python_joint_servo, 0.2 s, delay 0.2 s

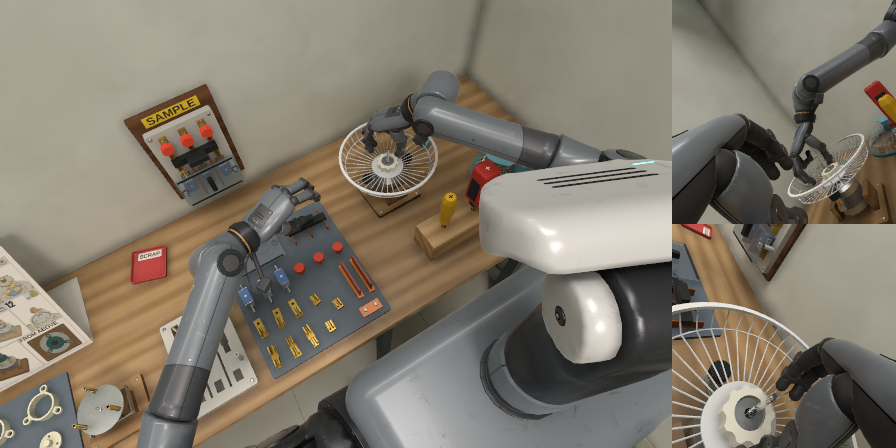R joints 24 53 -30 103 58 -57 0, 606 -238 127, 0 0 -100, 82 57 0, 49, tips 17 13 124, 26 79 125, 6 79 124, -13 40 66. L joints 15 50 -28 121 100 -32 -47, 506 21 218, 23 -64 -73, -25 69 -68, 40, tips 17 -19 124, 26 -75 124, 6 -75 125, -13 -40 67. Torso joints 721. Base. Camera 58 140 928, 47 -18 -87, -50 -86 -9
right.servo_j([0.422, 0.931, -0.527, 1.791, 1.013, -1.000, 0.007])
right.gripper.move(0.049)
right.move_thumb(0.017, 0.013, 0.124)
right.move_index(0.026, 0.079, 0.125)
right.move_middle(0.006, 0.079, 0.124)
right.move_ring(-0.013, 0.040, 0.066)
left.servo_j([0.262, 0.870, -0.491, 2.114, 1.750, -0.559, -0.828])
left.gripper.move(0.040)
left.move_thumb(0.017, -0.019, 0.124)
left.move_index(0.026, -0.075, 0.124)
left.move_middle(0.006, -0.075, 0.125)
left.move_ring(-0.013, -0.040, 0.067)
torso.move(0.721)
base.move(0.000, 0.000, 0.000)

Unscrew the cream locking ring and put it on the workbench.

right.servo_j([0.322, 0.999, -0.477, 1.888, 1.026, -0.985, 0.014])
right.move_thumb(0.017, 0.014, 0.124)
right.move_index(0.026, 0.079, 0.124)
right.move_middle(0.006, 0.080, 0.124)
left.servo_j([0.262, 0.869, -0.488, 2.113, 1.754, -0.561, -0.831])
left.move_ring(-0.013, -0.040, 0.066)
